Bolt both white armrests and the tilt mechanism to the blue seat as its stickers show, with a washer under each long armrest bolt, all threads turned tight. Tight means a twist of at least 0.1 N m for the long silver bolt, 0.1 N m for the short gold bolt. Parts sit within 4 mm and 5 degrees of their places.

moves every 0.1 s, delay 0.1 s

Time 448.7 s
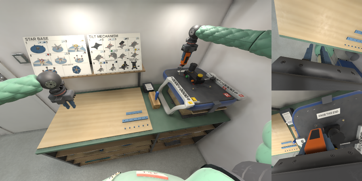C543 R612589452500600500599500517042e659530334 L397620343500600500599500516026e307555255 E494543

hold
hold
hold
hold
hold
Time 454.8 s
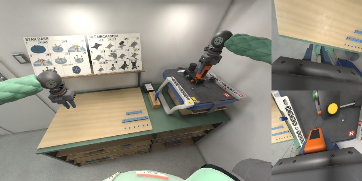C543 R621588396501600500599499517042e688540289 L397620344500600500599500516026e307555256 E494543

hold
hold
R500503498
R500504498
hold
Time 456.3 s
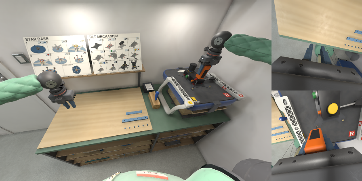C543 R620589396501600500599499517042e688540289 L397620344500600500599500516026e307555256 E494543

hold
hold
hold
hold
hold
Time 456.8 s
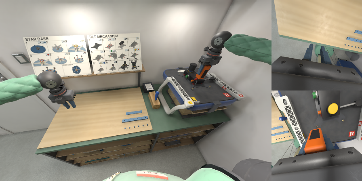C543 R620589396501600500598499517042e688540289 L397619344500600500599500516026e307555255 E494543

hold
hold
hold
hold
hold
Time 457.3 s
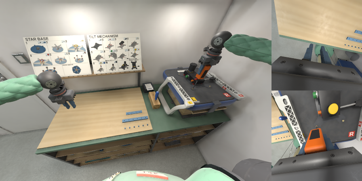C543 R620589396501600500598499519042e688540289 L397620344500600500599500516026e307555255 E494543

hold
hold
hold
R500491498500500501500
R503480499500499501500
R514473501
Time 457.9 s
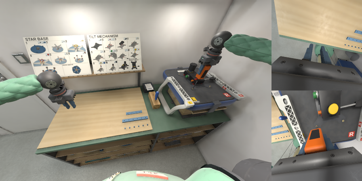C543 R621588396500600500598500519042e688540288 L397619343500600500599500516026e307555255 E494543

R528478502
R542486504500501500500
R551493507e502501494
R556500509500501499500e502501494
R552503509500501499500e501501497
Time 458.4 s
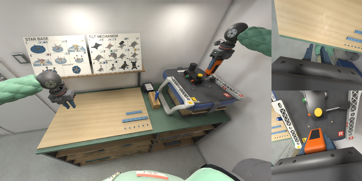C543 R641580399499600500598501518042e690542283 L397619343500600500599500516026e307555255 E494543

R545506506
R536504505500501500500
R520501502
R505498500501500499500
R499497499501500499500
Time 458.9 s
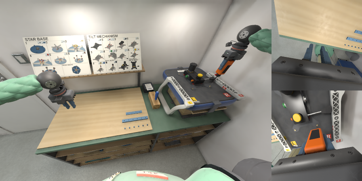C543 R660584402499600499599501517042e690543280 L397619343500600500599500516026e306555255 E494543

hold
hold
hold
hold
hold
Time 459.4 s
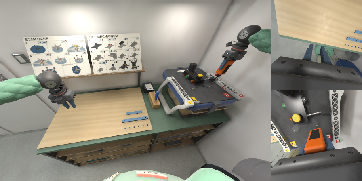C543 R660584403500600500599500517042e691543280 L397619343500600500599500516026e307555255 E494543

hold
hold
hold
R498497498
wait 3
R499501499
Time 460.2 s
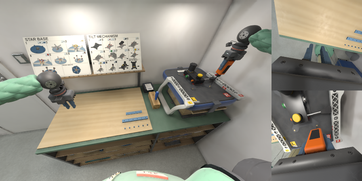C543 R659584402500600500599500517042e691543280 L397619343500600500599500516026e307555255 E494543

R499505499
R500505499
R499503498
R499502498
R499502498
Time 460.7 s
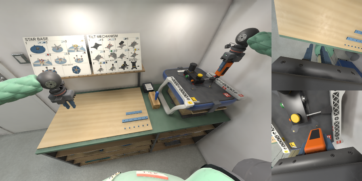C543 R660587402500600500599500517042e691544280 L397619343500600500599500516026e307555255 E494543

R499502499
R499502499
hold
R499502499
hold
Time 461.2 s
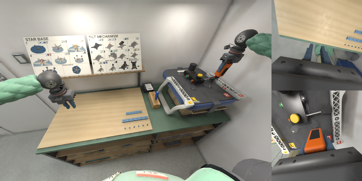C543 R660588403500600500599500517042e691544280 L397620344500600500599500516026e307555256 E494543

hold
R499502498
hold
R499503498
hold
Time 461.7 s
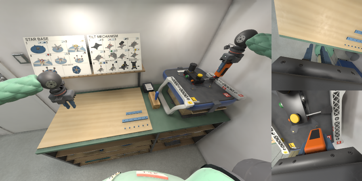C543 R660588403501600500599499517042e691544280 L397620344500600500599500516026e307555256 E494543

hold
hold
hold
R499503499
hold
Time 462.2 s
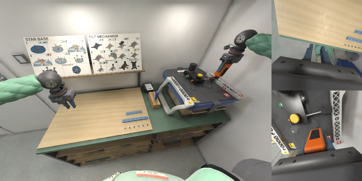C543 R660588403501600500599499517042e691544281 L397620344500600500599500516026e307555256 E494543

R499503498
hold
R500503498
hold
R499504499
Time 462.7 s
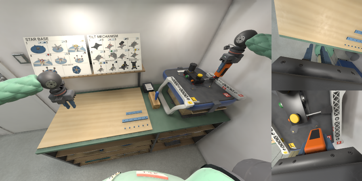C543 R660589403500600500599500517042e691544280 L397620344500600500599500516026e307555256 E494543

hold
hold
R500504498
hold
hold
